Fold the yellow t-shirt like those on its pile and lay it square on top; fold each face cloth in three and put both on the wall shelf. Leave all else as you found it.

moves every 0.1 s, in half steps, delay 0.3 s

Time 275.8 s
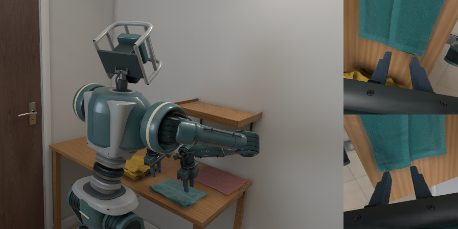C514 R536668561516597519561475576034e578586502 L495668593515597520440525424034e424617625

R531498542492498509500 L529498543490500507500
R528500541492500509500 L528500541490500507500
R527504540492500509500 L529506539490500507500e524486505
R527510537490500507500 L529510539490500507500
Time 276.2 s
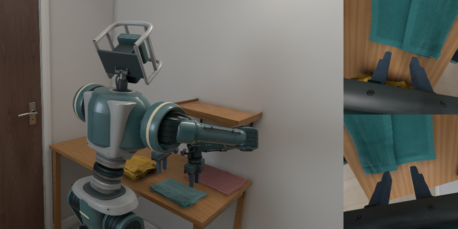C514 R543667570510599512561484578034e577582506 L502667602509599512439515422034e428613627

R525516534492500506500 L525514534492500506500
R521518529494500505500 L521516529494500505500
R517518522494500505500 L517518522495500504500
R514514519495500504500 L514516519495500504500
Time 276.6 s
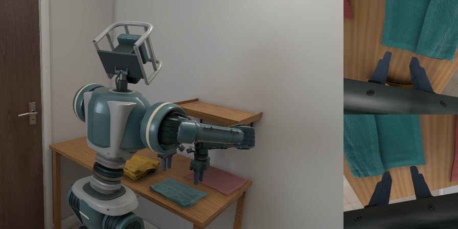C514 R550669579503600504562494578034e575583512 L509669611503600504438505421034e434611627

R511512514497500502500 L511512514
R507508510 L507508510498500501500
R504504505 L504504505
R501502502500500500500
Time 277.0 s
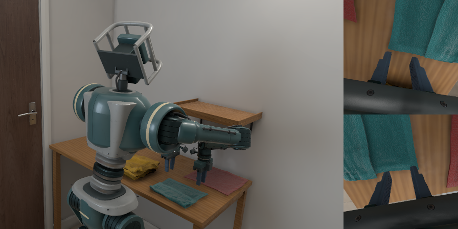C514 R553672582501600501562499578034e573585516 L512672615501600500438501421034e436611626

hold
hold
R503508500 L499508498
R503518500e496502505 L500518497
R506530501 L502530496498500501500
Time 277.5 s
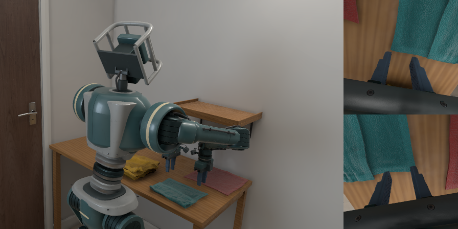C514 R553672583500600500562500578034e573586517 L512672616500600500438500421034e438611626

R506536501 L502538496
R509542498 L501542494
R508540501 L502540493
R507532500 L502532496
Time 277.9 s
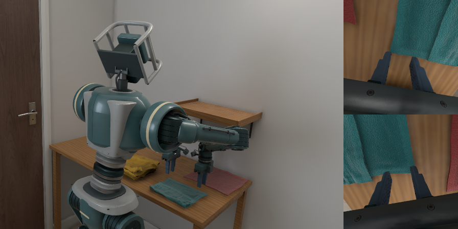C514 R554676584500600500562500578034e572587518 L513676615500600500438500421034e438612625

R506522501500500500500 L502524499
R503512500 L500512497
hold
hold
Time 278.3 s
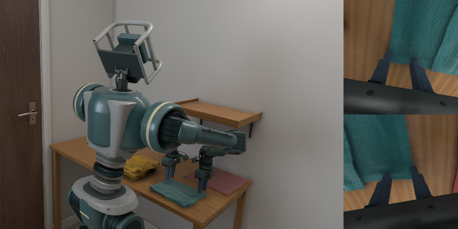C514 R556684583500600500562500578034e570592519 L513684614500600499438500421034e439615622

hold
R500502500 L501500502
R500504500 L501504502
R500506500 L500506500
R500506500 L499508498
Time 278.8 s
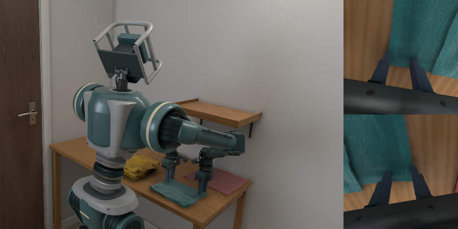C514 R556685583500600500562500578034e570593519 L513685614500600499438500421034e439616622

R500508500 L500508500
R500508500 L500506500
R500508500 L500506500
R500506500 L500508500
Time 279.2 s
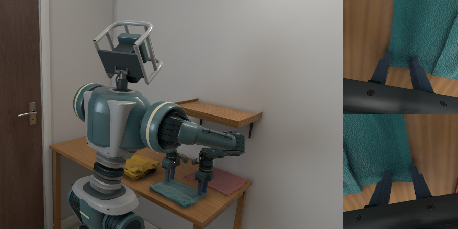C514 R556687583500600500562500578034e570594520 L513687614500600499438500421034e439616621

R500506500 L500508500
R500508500 L500508500
R500510500
hold
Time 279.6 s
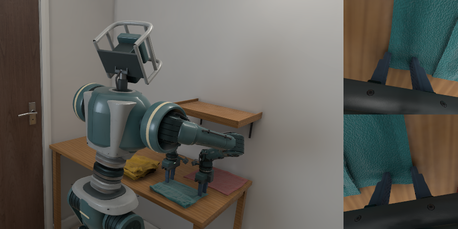C514 R556688583500600500562500578034e569594520 L513688614500600500438500421034e440617621

R499508498500500500496 L500506500500500500496
R498506497 L499506498
R498506497498500501495 L498506497500500500491
R496506495 L495508496
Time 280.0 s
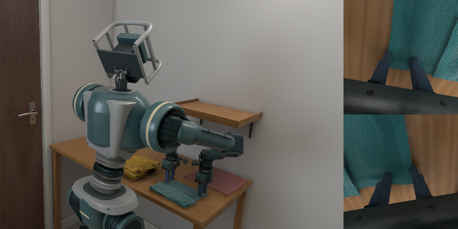C514 R556688583500600500562500578034e569595520 L513688614500600500438500421034e440617621

R496506495500500500496 L495508496500500500497
R495508494 L494506495
R495506494498500501496 L494508495498500501496
R497506492 L494508495
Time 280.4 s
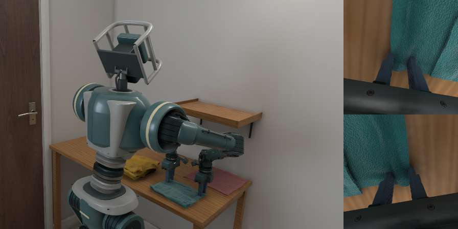C514 R556688583500600500562500578026e569595520 L513688614501600500438500421025e439617621

R498508494498500501496 L495508496500500503496
R497508492 L494508495
R496508491500500500493 L494508495500500500493
R494508489500500500493 L491508492498500501493
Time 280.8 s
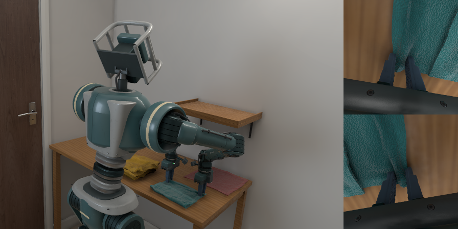C514 R555688583500600500562500578018e570594519 L512688613501600500438500422018e439617621

R496506491 L492508493
R497508492
hold
hold
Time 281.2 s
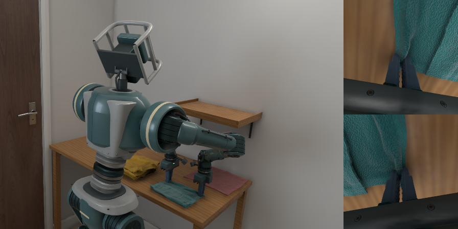C514 R554688582500600501562499579006e570594518 L512688612501600500438500422006e438617621

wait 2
R498502494 L495502496500500500500
R497496492497500500500 L494496495502498499500
R497490492499500498500 L494490495504498499500
R495482494503500498500 L495484494504500499500
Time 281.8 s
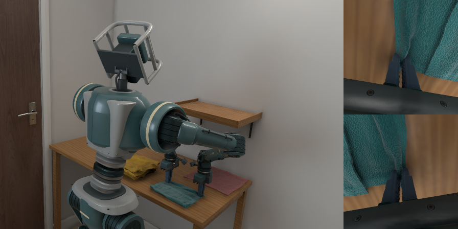C514 R554688581500600501562499578006e570594518 L511688612500600500438500422006e438617621

R493476490505500496500 L494476492505500496500
R492472486506500495500 L492474489506500495500
R487468482508500494500 L489470486508500494500
R485468479510500493500 L487470482510500493500
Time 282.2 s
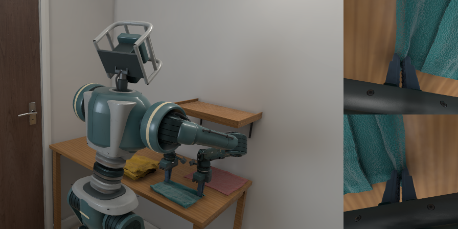C514 R553685579502600502562497578006e572592516 L510684610502600503438504421005e436617622

R481470474508500491500 L483472478510500493500
R479474471507500492500 L479478475508500494500
R479478471508500494500 L481482474508500494500
R477484469510500493500 L479486475510500493500
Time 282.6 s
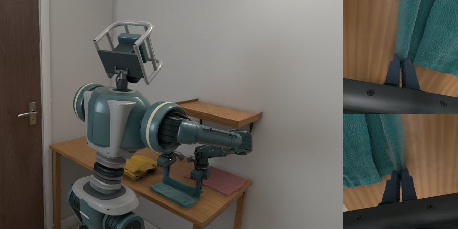C514 R550679576506599508562490578006e574589512 L508679607506599509439511422005e433616624

R476492468510502493500 L480490473510500493500
R476496468508502494500 L480496473510500493500
R477502469507500492500 L479502475508500494500
R480506473508500491500 L481508477508500494500
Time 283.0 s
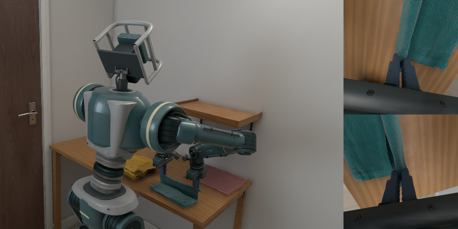C514 R544674569512598515561480577006e577586505 L503675601512598516440520423005e428616625

R480514473510500493500 L482512479510500493500
R482518476508500494500 L483516478510502493500
R486520481508500494500 L487520482508500494500
R489520486507500492500e496518501 L489522488506500495500
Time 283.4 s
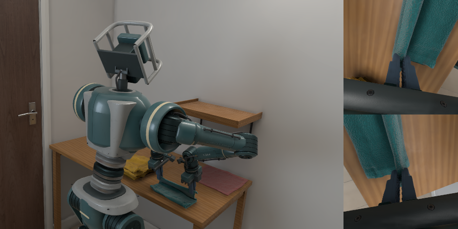C514 R540675564517596521560473575006e577588503 L499676597516596521441527424005e426618624

R492520489505500494500e497514502 L493520490506500495500
R494518492505500496500 L495516494505500496500
R495516494503500498500 L496514495503500498500
R499512496 L498510497503500498500
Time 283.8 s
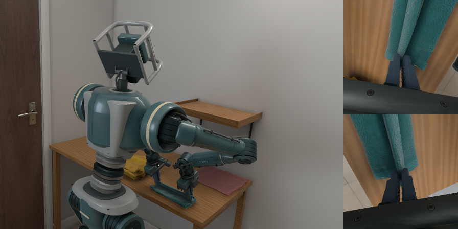C514 R537680560522594526558466574006e576593501 L496680593521594527442535426005e423622621

R499506498502500499500 L499506498
R500502500
hold
hold
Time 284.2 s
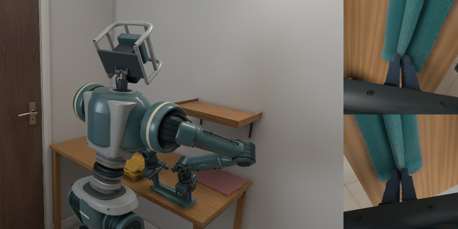C514 R536682559523593528558464573006e575595501 L496682592523593529443537427005e422623620

R500500500500500500511 L498500501500500500511
R499500498502500499514 L498500501500502500514
R498500497500500500500 L499500498
R496500495497500502500 L496500495497500502500
R495500494495500504500 L494500492494500505500
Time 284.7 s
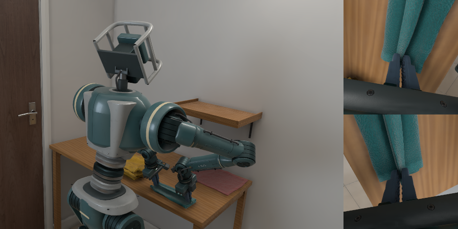C514 R536682559523593529558463573014e575596501 L496682593523593529443537427009e422623621

R493500490494500505500 L493500490494500505500
R489500488492500506500 L492498489494500505500
R488498487493500508500 L489498486492500506500
R488496487492500509500 L488498484490500507500
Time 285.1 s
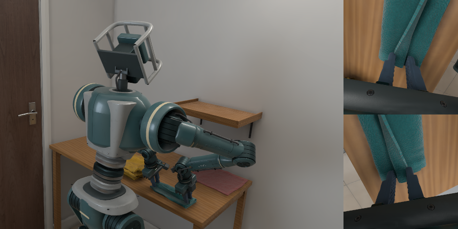C514 R535682558522594527558465574020e575596501 L495682592521594527442535426019e422623621

R489494486489500508504 L488498484490500510505
R489492486489500508500 L489494486490500510500
R489490486489500508509 L490488487489500508510
R492484489487500510500 L490482490487500510500
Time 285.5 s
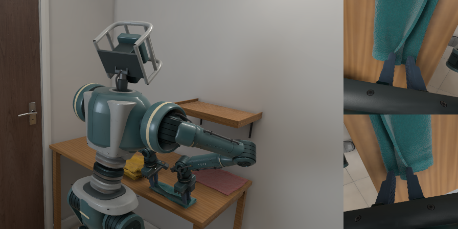C514 R533682555517596522560472575020e576595500 L493682589517596522440528425019e422623621

R494476492486498511512 L492476493486500511511
R498470497484500512500 L499470498484500512500
R500466500484500512505e506466508 L501466502484500512505e514480515
R502468503486500511500 L504468502486500511500
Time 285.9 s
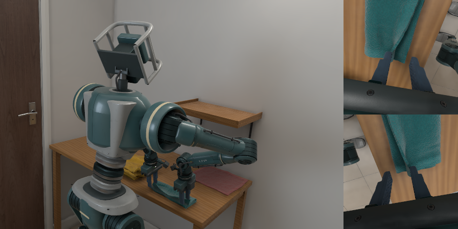C514 R531679552510599512561484577037e577591501 L490679586509599512439516423037e423622622

R504474505489500508500 L504474505489500508500
R502486503494500505500 L502486503495500506500
hold
hold
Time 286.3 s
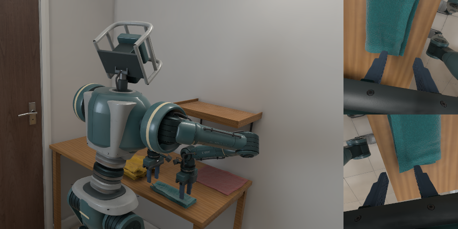C514 R531673552502600503562496578046e578586502 L491673586502600503438504422046e425619624

hold
R500506503502500499506 L500508500502500499506
R501514504503500498500 L502514499502500496500
R502522506505500496500 L503522500504500495500
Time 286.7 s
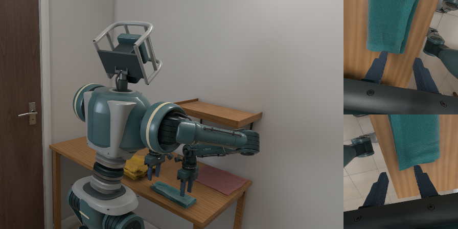C514 R531671553500600500562500578046e578585502 L491671587500600500438500422046e426618624

R500526507506500495500 L504526502506500495500
R502528509508500494500 L504530502508500494500
R502530509509500496500 L506530501508500494500
R503530508509500496500 L504530502508500494500
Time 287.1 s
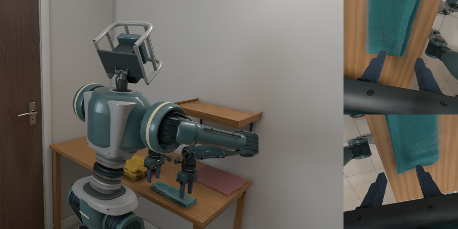C514 R532674554502600502562497578052e577586503 L491675587502600502438503422052e425619624

R503528508508500494500 L504528499507500492500
R500522507506500495500 L503524500505500494500
R499516506505500496500 L501518502505500496500
R500510503
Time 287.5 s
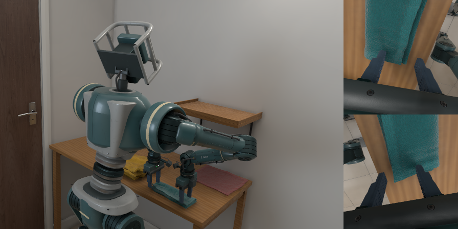C514 R532681556507599509562489578052e576592504 L492682587507599509438511422052e424622621

hold
hold
hold
hold
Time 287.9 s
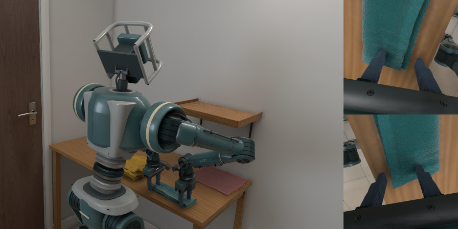C514 R532684556508599511561486578052e575593504 L493684587509599511438514422052e424623621

R501502502 L501502502
L501504502
R500504500 L500504500
R500504500 L500504500
L500504500
R500504500 L500504500
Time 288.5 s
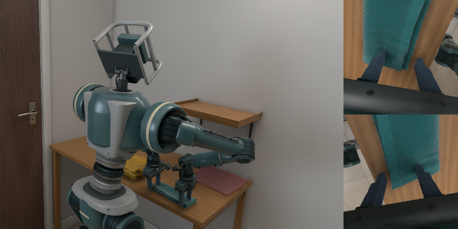C514 R532684556508599511561486578052e575593504 L493684587509599511438514422052e424623621

L502504499
R502504499 L500504500
L500504500
R501504502
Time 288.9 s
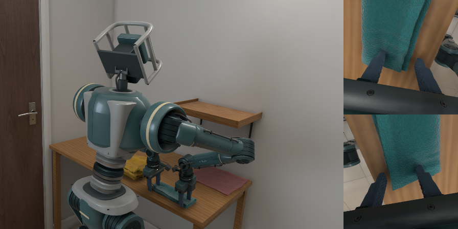C514 R532685556508599511561486578052e575594504 L493685587509599511438514422052e424623620

L501504502
R500504500500500500495 L501504502500498500495
R500504500 L500504500
R500504500 L500504500500500500500
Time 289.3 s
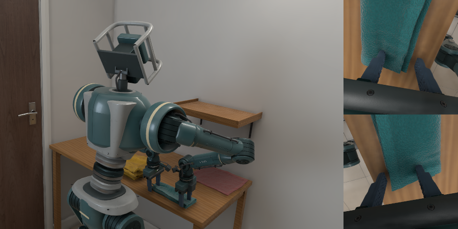C514 R532686557508599511561486578052e575594504 L493686587509599511438514422052e424623620

R500502500 L500504500
R500504500500500500495 L500504500500500500495
L500504500
R500504500
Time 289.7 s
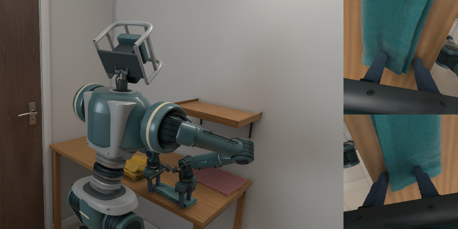C514 R532686557508599511561486578047e575595504 L493687587509599511439514422047e424623620

hold
R500504500500500500495 L500504500500500500495
R500504500
R500504500
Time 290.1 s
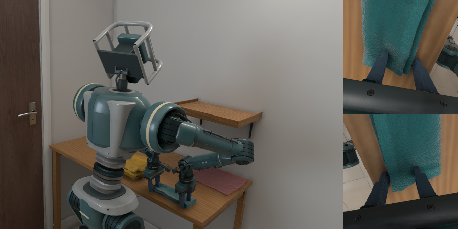C514 R532687557508599511561486578043e575595505 L493687587509599511439514422042e424623620

L499502498
R500502500500500500495 L499502498498500501495
hold
L497504500
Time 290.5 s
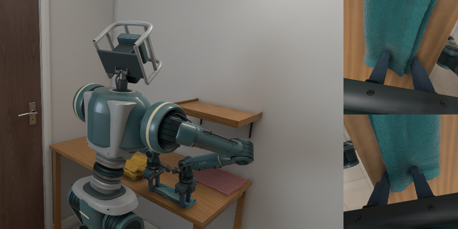C514 R532687557508599511561486578038e575595505 L493687588509599512439515422038e424624620

R500504500
hold
R500502500
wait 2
R500502500498500501495 L499504498498500501494
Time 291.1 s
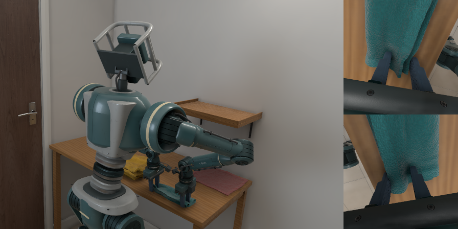C514 R532687557509599512561486578033e575596505 L493687587509599511439515422033e424623620

hold
R500504500
hold
hold
hold
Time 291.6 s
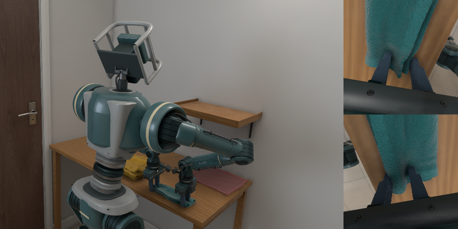C514 R532687557508599511561486578028e575595505 L493687587509599511439515422033e424624620

hold
hold
R500502500500500500494 L497504500498500501495
hold
hold
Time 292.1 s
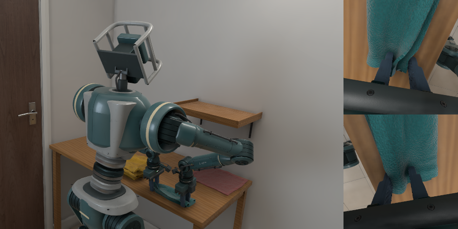C514 R532687557508599511561486578028e575595505 L493687587509599511439515422027e424624620

R500504497
R500504497498500501494 L497504500498500501494
hold
hold
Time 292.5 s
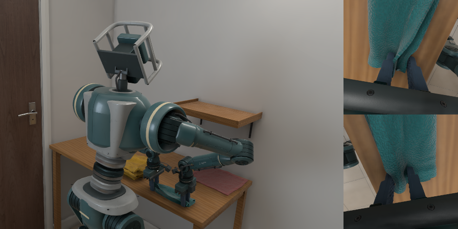C514 R532687557509599512561486578023e575595505 L493687587510599511439515422023e424623620

hold
R502502499500500500494 L499504498500500503494
hold
hold
L497504500
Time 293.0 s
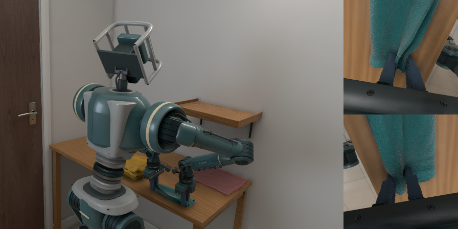C514 R532687557508599511561486578019e575595505 L493687588510599511439514422018e423623620

R500504497498500501493 L497504500500500500493
R500504497498500501493 L497504500500500500493
R502504499499500498494 L497504500498500501495
R502504499499500498494 L497504500498500501495
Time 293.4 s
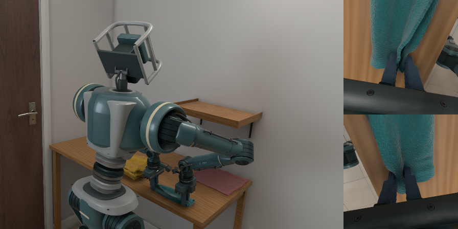C514 R532687557508599512561486578012e575595504 L493687587509599511439514422011e424623620

R500504497498500501495
hold
hold
hold
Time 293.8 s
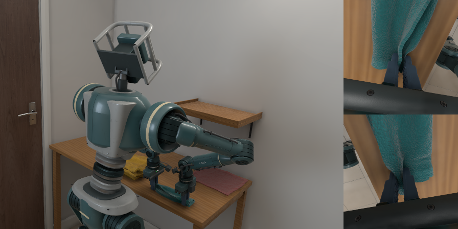C514 R532687557509599512561485578010e575595505 L493686587510599511439515422009e424623620

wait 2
R502498499499500498500 L497498500
R502492499500502497500 L498490501501502502500
R503482500502502496500 L500482503503502500500
R504474502 L502474503504500499500
R504466505504500495500 L504464505506500498500
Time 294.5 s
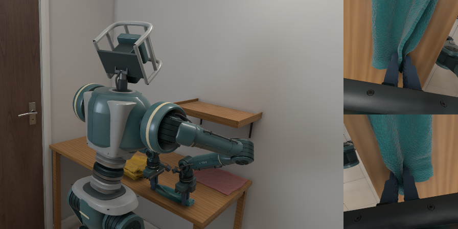C514 R532686557509599511561486578010e575595504 L493686587510599511439515422009e424623620

R504460505507500492500 L505460506508502497500
R505460504510500493500 L505460506508502494500
R505460504508500494500 L504460505508500494500
R504460505508500494500 L504460505508500494500
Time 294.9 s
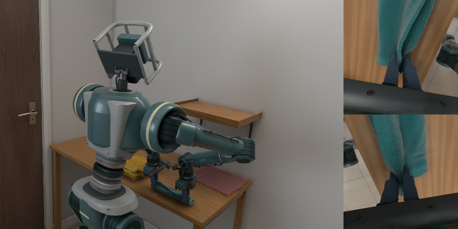C514 R533681557511599513561483577009e576593504 L494681588510599514439517423008e424622621

R504462505507500492500 L504462505508500494500
R504468505507500492500 L504468505508500494500
R504474502506500495500 L502474503506500495500
R504482502505500496500 L504482502505500496500
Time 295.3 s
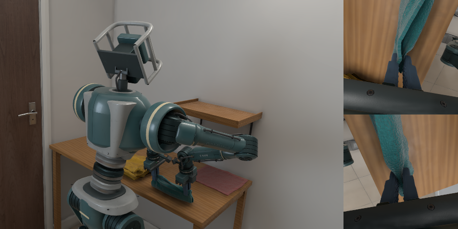C514 R533673558515597519560476576009e577589502 L494672589514597519439524424008e425620623

R501488502505500496500 L501488502
R501494502 L501494502
L500498500502500499500
R500500500
